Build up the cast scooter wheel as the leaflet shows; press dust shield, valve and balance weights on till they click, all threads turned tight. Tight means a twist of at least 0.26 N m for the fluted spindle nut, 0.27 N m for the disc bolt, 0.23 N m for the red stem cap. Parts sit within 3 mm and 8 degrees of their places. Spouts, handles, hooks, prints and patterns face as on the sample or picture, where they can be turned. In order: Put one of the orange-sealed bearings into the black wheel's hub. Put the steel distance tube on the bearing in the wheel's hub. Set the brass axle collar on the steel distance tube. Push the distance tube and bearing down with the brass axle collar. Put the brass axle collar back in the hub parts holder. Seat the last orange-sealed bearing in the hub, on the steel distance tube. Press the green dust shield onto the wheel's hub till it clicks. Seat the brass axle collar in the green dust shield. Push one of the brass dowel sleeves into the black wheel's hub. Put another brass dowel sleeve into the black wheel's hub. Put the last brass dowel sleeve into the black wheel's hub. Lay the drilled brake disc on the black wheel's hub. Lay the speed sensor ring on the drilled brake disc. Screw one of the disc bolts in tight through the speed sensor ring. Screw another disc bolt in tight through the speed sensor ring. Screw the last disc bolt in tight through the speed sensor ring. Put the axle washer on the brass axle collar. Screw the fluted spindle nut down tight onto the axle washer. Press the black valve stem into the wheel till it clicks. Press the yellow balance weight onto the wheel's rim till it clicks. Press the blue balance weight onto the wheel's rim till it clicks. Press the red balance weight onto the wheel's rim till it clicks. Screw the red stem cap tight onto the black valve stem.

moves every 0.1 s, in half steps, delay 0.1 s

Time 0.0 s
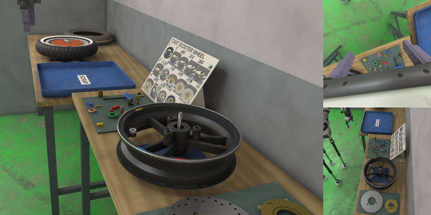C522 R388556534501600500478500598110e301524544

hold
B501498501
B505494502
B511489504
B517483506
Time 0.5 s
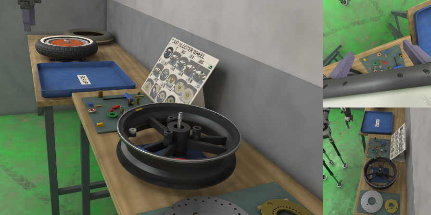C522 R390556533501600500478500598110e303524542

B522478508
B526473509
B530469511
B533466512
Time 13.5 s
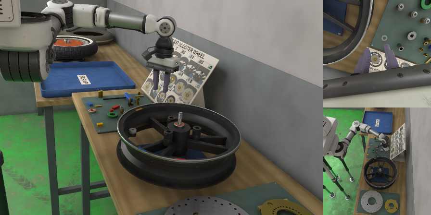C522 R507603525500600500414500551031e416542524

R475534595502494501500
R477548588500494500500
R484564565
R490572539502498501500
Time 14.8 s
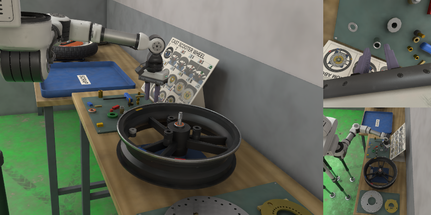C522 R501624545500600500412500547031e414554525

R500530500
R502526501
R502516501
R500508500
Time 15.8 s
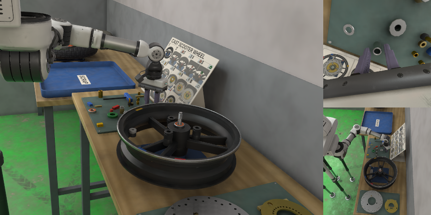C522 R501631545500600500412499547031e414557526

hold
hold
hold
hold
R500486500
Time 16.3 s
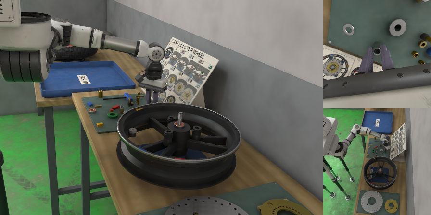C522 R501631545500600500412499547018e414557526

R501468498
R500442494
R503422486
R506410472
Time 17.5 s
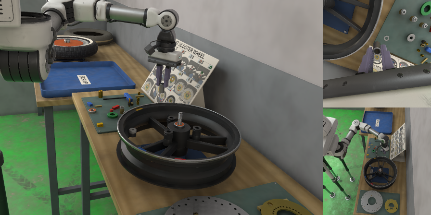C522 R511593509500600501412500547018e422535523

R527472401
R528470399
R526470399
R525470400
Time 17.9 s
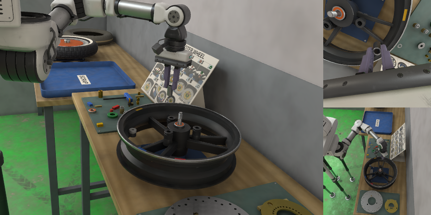C522 R517587487500600501412500547018e433530521

R526472403
R525474407
R520480418e558494482
R514498447e545522494
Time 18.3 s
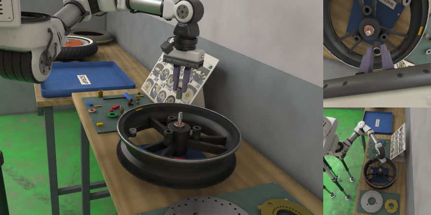C522 R523581467500600501412500547018e447526516

R507516475e525530503
R503516493
hold
hold
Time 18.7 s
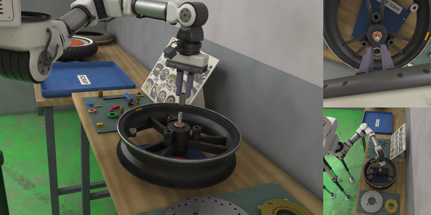C522 R524584463500600500412500547018e450529517

hold
hold
R500512500
R500524500
R500530500
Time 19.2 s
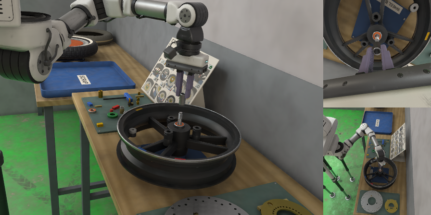C522 R524586463500600500412500547018e450531517

R500530500
R500528500
R500528500
R500538500
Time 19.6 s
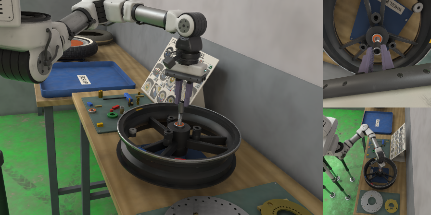C522 R524592463500600500412500547018e451534518

R500544500
R500536500
R500522500
hold
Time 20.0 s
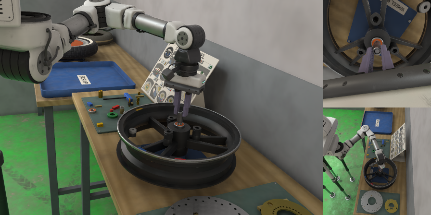C522 R524600463500600500412500547018e452537518

hold
hold
R500500500500500500511
hold
hold
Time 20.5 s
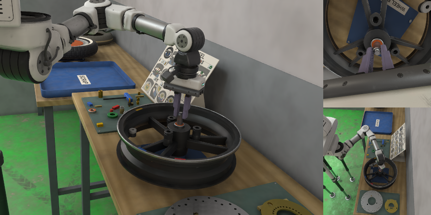C522 R524601463500600500412500547022e452537518

hold
hold
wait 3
R500488500
R499470502
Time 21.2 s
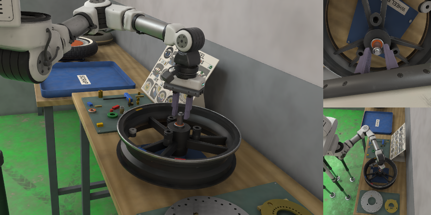C522 R524600463500600500412500547029e451537518

R495448507
R488440515500498500503
R470466544500494500500
R451502573500490500500
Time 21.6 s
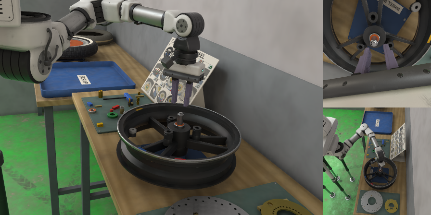C522 R520590468500600500411500545029e445532519

R441520587500488500500
R439524586500488500500
R439524586500488500500
R441524587500488500500
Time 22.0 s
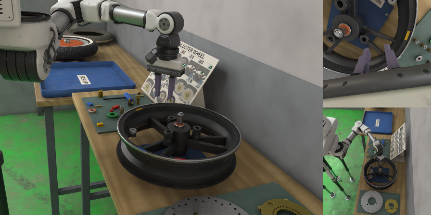C522 R507594487501600500407501537032e424537524

R439524586499488502500
R439524586499488502500
R441524587502488501500
R441524587502488501500
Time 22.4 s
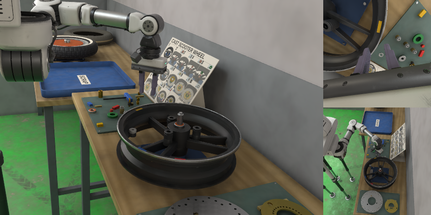C522 R494600506500600500404500528032e404541523

R441524587500488500500
R441524587500488500500
R441524587502488501500
R441522587502488501500
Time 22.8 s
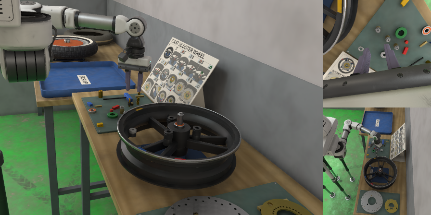C522 R480605525500600500402500519032e390545519

R441522587500488500500
R439524586500488500500
R439524586502488501500
R441522587502488501500
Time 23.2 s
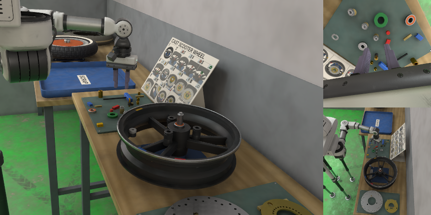C522 R467610544500600500401500510032e381548516

R441524589500488500500
R441524589500488500500
R441524587502488501500
R442522585502488501500
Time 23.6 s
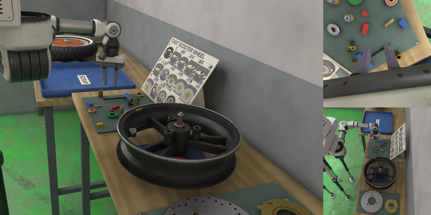C522 R454616563500600500400500501032e377551514

R446522580502488501500
R454526570502490501500
R470528544
R488526519500498500500
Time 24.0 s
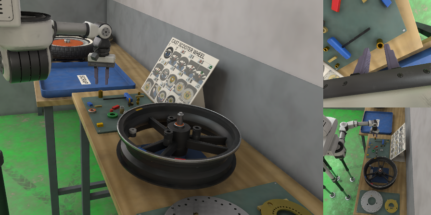C522 R443621578500600500400500494032e378555515

R498516506
hold
hold
hold
R500510500
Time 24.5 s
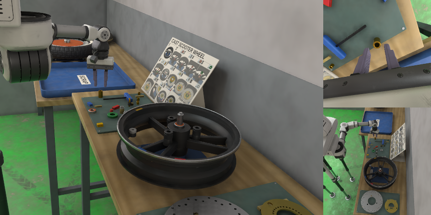C522 R443623578500600500400500494032e379556515

R501522498
R503532499
R502532501
R500526500
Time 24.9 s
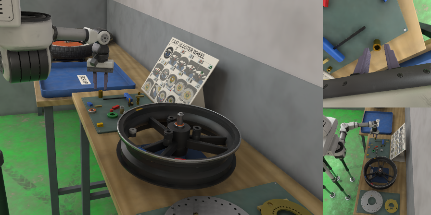C522 R443628578500600500400500494032e379559515

R500518500
R500510500
hold
hold
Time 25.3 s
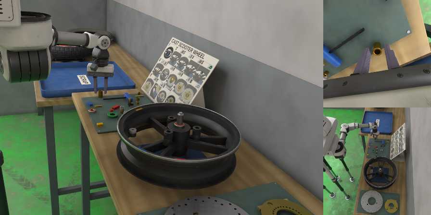C522 R443632578500600500400500494032e379560515

R500498500502500501468
hold
R500500500
hold
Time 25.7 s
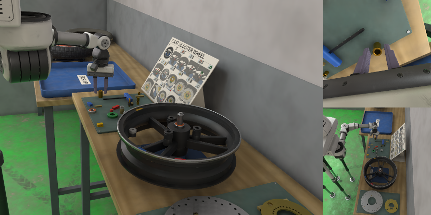C522 R443632578499600501400499494030e379560515

hold
hold
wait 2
R500486500
R501470496
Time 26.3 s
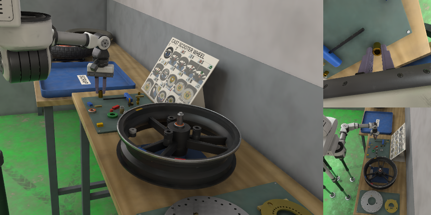C522 R443632578499600501400499494018e379559515

R510450485
R521436467
R538440444498500499500
R550456425e493482495
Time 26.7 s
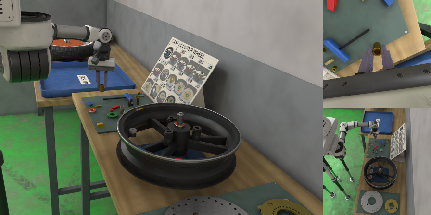C522 R447620573500600501400500494018e377552515

R555466416
R558472415
R558472415
R558472415
